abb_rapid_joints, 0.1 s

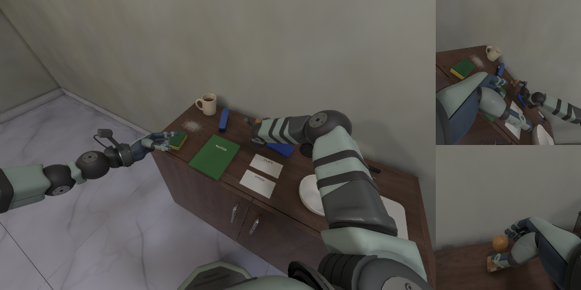R joints 101 27 36 76 43 51 57, 686 -370 841, 82 0 -58, 16 -96 21, 50, tips 13 8 105, 18 70 106, 4 71 106, -10 71 102. L joints 125 41 27 114 -33 -7 27, 491 29 1025, -21 -98 2, -91 20 37, 61, tips 13 10 103, 14 -89 104, 5 -38 68, -9 -34 67. Torso joints 665. Camera 131 -19 1395, 63 -16 -76, -24 -97 0
T_ROB_R: MoveAbsJ [100.5,27.5,35.5,75.8,43.0,50.8,57.0], vmax, fine, tool0;
T_ROB_R: g_MoveTo 50.3;
T_ROB_R: Set_thumb [12.6,7.7,104.7];
T_ROB_R: Set_index [17.8,70.3,105.8];
T_ROB_R: Set_middle [3.7,70.9,105.8];
T_ROB_R: Set_ring [-10.4,70.7,102.4];
T_ROB_L: MoveAbsJ [125.3,41.4,26.9,114.4,-32.8,-6.8,26.5], vmax, fine, tool0;
T_ROB_L: g_MoveTo 61.3;
T_ROB_L: Set_thumb [12.6,10.5,103.3];
T_ROB_L: Set_index [13.6,-89.0,103.9];
T_ROB_L: Set_middle [4.8,-37.8,68.5];
T_ROB_L: Set_ring [-9.0,-33.7,67.2];
Set_torso [665.4];

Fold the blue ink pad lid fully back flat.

T_ROB_R: g_MoveTo 50.6;
T_ROB_R: Set_thumb [12.7,7.8,104.7];
T_ROB_R: Set_index [17.7,70.3,105.8];
T_ROB_R: Set_middle [3.7,71.1,105.9];
T_ROB_R: Set_ring [-10.4,70.9,102.4];
T_ROB_L: g_MoveTo 61.1;
T_ROB_L: Set_thumb [12.6,10.3,103.3];
T_ROB_L: Set_index [13.4,-89.0,104.3];
T_ROB_L: Set_middle [5.4,-36.9,62.3];
T_ROB_L: Set_ring [-8.0,-33.6,56.0];
